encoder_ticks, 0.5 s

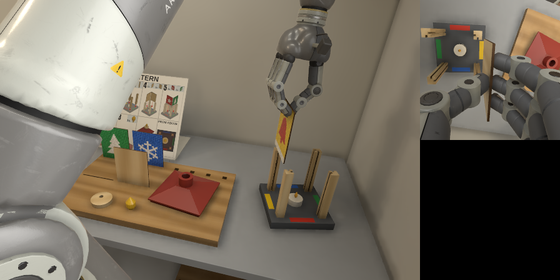R joints -1 34 6 72 -33 100 -158, 652 49 315, -16 0 -99, -68 72 11, 0, tips 0 -11 176, 30 10 178, 0 9 178, -30 8 178. Torso joints 753. Camera 61 -220 537, 67 58 -46, 67 -74 5
2041,2436,2118,2866,1667,3190,250,0,0,-11,176,30,10,178,0,9,178,-30,8,178,753

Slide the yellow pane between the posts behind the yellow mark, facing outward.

2063,2443,2123,2872,1687,3155,233,0,0,13,163,30,-2,172,0,-4,172,-30,-5,172,753
